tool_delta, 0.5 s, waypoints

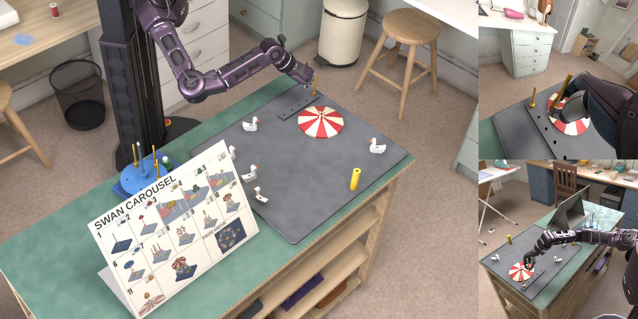R 219 1279 1520, 13 93 35, 94 -1 -34, 3, tips 13 29 104, 13 51 105, 5 37 55, -8 35 49, -18 35 44. Base. Camera 2197, 0 74 68, 100 0 0

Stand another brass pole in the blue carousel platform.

R412486414488499530498t501507498i501494497m500500500r500500500l500500500 B500500500
